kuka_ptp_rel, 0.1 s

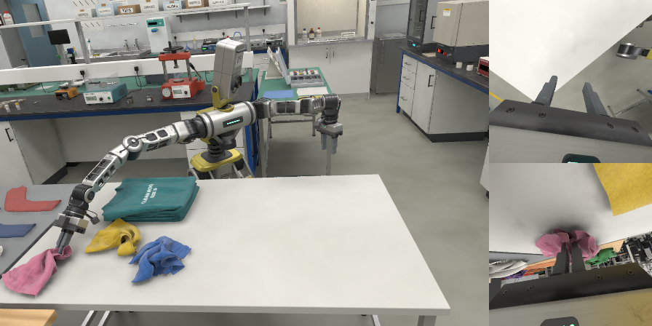R joints -52 100 12 33 120 -27 -170, 323 -892 832, 36 -65 -67, 88 48 1, 6. L joints 98 20 -72 51 83 -110 -64, 574 178 953, 0 -1 -100, -99 10 0, 50. Torso joints 265. Base. Camera 1534 -889 1571, -76 50 -42, 58 81 -8

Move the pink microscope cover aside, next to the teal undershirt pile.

R: PTP_REL {A1 6.07, A2 -1.51, A3 2.24, A4 1.36, A5 -9.86, A6 -4.51, A7 2.99}
R: GRIP(7.4)
L: PTP_REL {A1 0.07, A2 -0.06, A3 0.00, A4 -0.12, A5 0.00, A6 -0.05, A7 -0.05}
